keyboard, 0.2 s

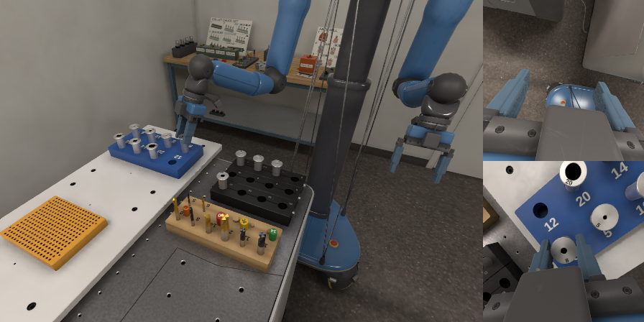R -183 440 718, -30 93 -23, -61 0 79, 35. L 474 436 541, -16 93 -34, -91 0 42, 94. Base. Camera 1449, 1 60 80, 100 -1 0

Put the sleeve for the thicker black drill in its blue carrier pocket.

R> f10 x35
